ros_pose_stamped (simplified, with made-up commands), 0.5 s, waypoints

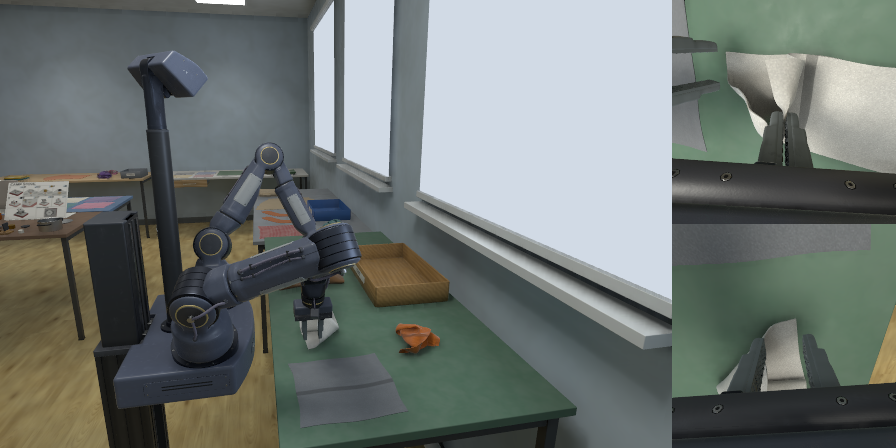R 352 18 49, 0 19 -98, -100 0 0, 35. L 386 133 82, -1 -34 -94, 1 94 -34, 2. Base. Camera 198 -1098 688, 19 95 -25, 98 -20 0
right_pose: {position: {x: 0.3524, y: 0.0184, z: 0.0488}, orientation: {x: -0.703, y: 0.705, z: 0.066, w: 0.068}}
right_gripper: {position: 0.0351}
left_pose: {position: {x: 0.3858, y: 0.1330, z: 0.0819}, orientation: {x: -0.004, y: -0.985, z: 0.175, w: 0.003}}
left_gripper: {position: 0.0024}
base: {forward: 0.0000, left: 0.0000, turn_left: 0.000}

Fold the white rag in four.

right_pose: {position: {x: 0.3630, y: 0.0305, z: 0.0228}, orientation: {x: -0.702, y: 0.708, z: 0.054, w: 0.053}}
right_gripper: {position: 0.0401}
left_pose: {position: {x: 0.3855, y: 0.1323, z: 0.0820}, orientation: {x: -0.004, y: -0.985, z: 0.175, w: 0.003}}
left_gripper: {position: 0.0000}
base: {forward: 0.0001, left: -0.0009, turn_left: 0.000}
